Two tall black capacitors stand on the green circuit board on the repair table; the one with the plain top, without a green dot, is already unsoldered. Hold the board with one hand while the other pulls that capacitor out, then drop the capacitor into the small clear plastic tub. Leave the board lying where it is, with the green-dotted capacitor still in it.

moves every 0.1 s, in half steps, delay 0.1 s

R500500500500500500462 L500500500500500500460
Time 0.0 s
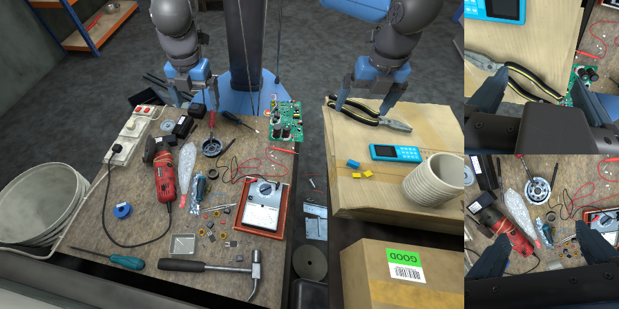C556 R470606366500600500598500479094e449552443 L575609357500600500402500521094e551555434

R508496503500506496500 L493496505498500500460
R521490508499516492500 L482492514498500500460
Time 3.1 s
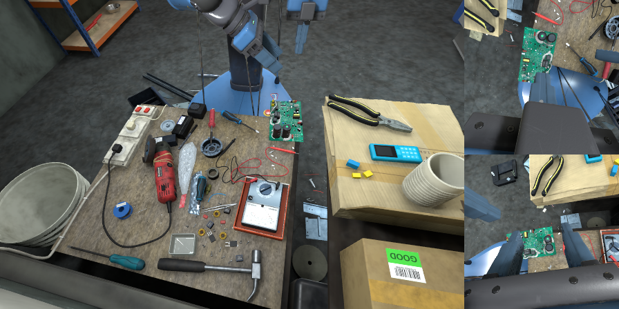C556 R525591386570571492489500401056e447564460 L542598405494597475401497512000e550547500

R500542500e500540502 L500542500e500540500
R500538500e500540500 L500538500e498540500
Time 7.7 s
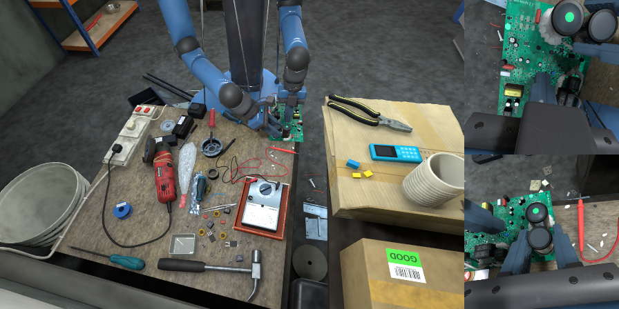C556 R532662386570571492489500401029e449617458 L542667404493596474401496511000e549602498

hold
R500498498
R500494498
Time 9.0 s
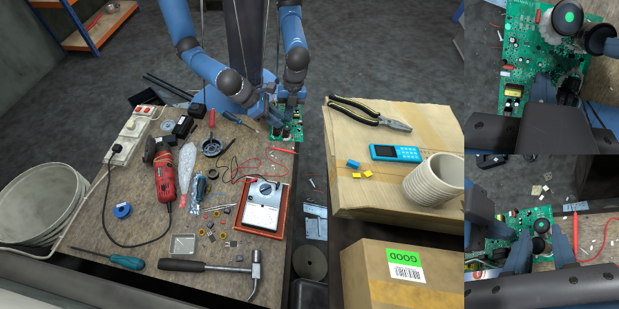C556 R532649386570571492489500401030e449617458 L542667404493596474401496511000e549602498

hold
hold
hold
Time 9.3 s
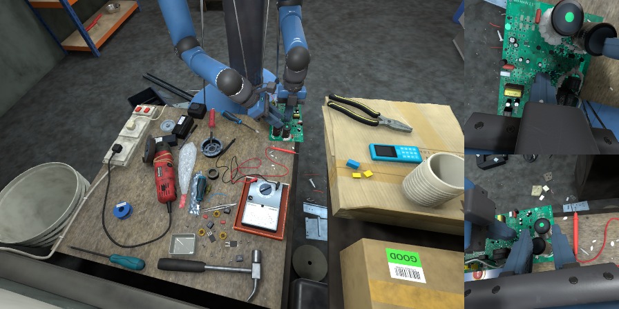C556 R532648386570571492489500401029e449617458 L542667404493596474401496511000e549602498

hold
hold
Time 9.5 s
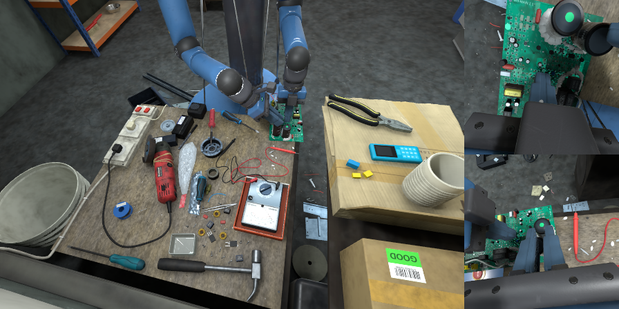C556 R532649386570571492489500401005e449617458 L542667404493596474401496511000e549602498

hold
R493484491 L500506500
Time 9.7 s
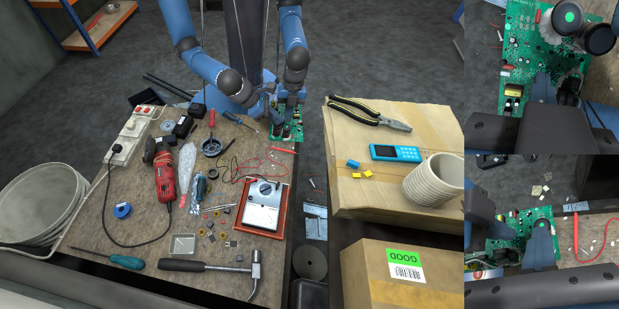C556 R532649386570571492489500401000e449617458 L542667404493596474401496511000e549602498

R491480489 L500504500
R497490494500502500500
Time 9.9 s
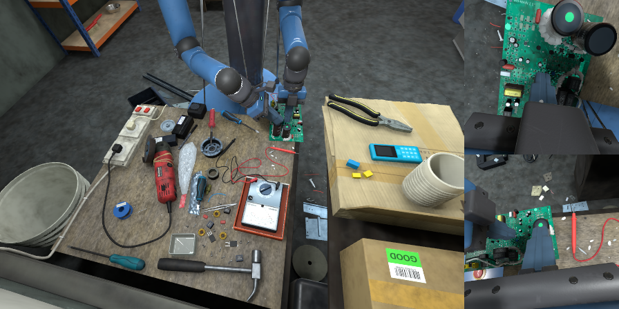C556 R531646385570571492489500401000e449617458 L542667404493596475401496511000e549602498

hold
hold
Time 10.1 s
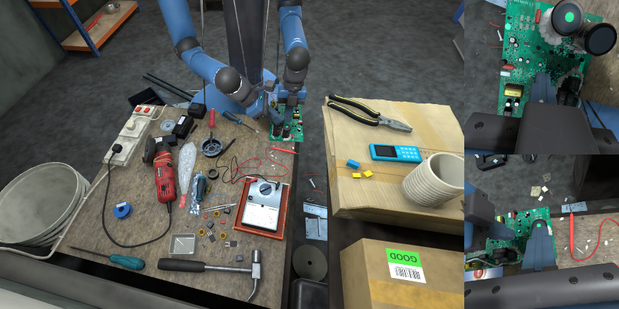C556 R531646385570571491488500401000e449617457 L542667404493596475401496511000e549602498

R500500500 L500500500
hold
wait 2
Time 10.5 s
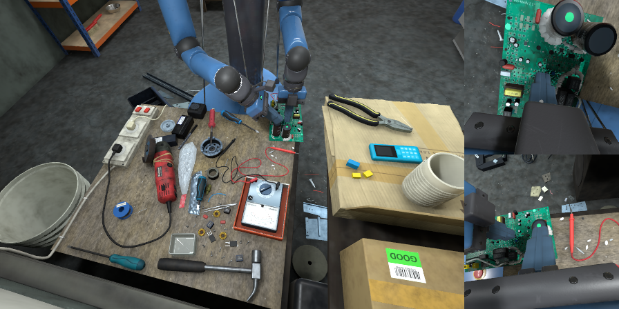C556 R531646385570571491488500401000e449617457 L542667404493596475401496511000e549602498

hold
R500500500500500500540
R500500500500500500540
R500500500500500500540
R500500500500500500540
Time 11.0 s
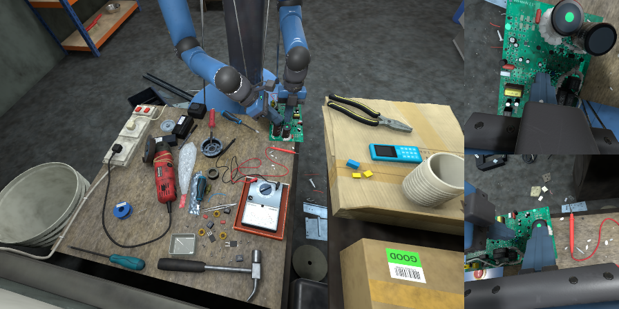C556 R531646385570571491488500401000e449617457 L542667404493596474401496511000e549602498

R500500500500500500540
R500500500500500500540
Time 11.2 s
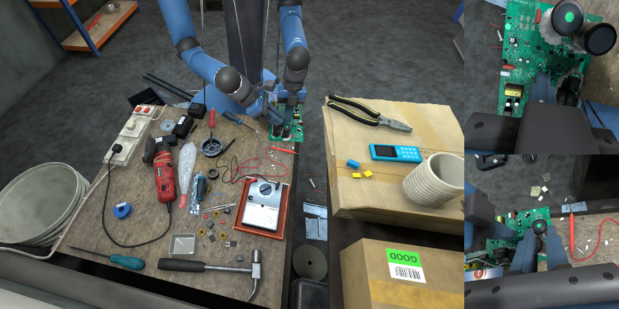C556 R531646385570571491488500401025e449617457 L542667404493596474401496511000e549602498

R500500500500500500530
hold
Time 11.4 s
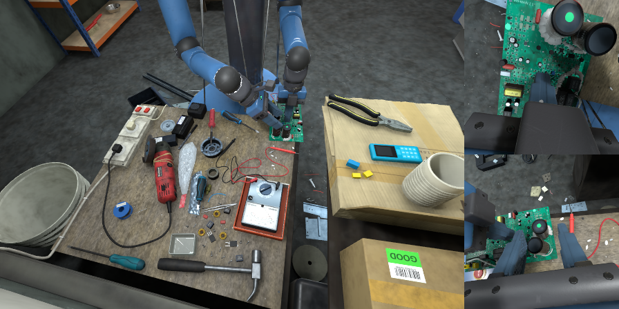C556 R531646385570571491488500401054e449617457 L542667404493596474401496511000e549602498

hold
R500510502 L500502500
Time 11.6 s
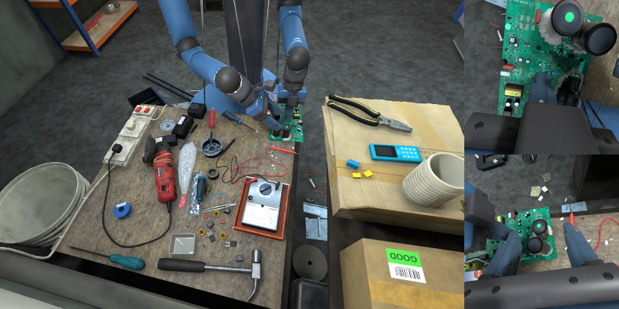C556 R531646385570571491488500401062e449617457 L542667404493596474401496511000e549602498

R501526506 L500504500
R503540508 L500506500
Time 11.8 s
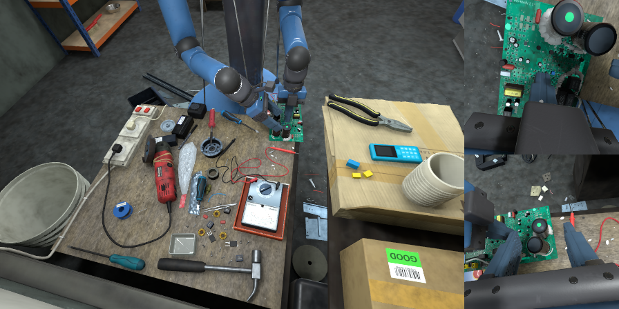C556 R531647385570571491488500401062e449617457 L542667404493596474401496511000e549602498

R503548508 L500508500
R503546506500498500500 L500510500
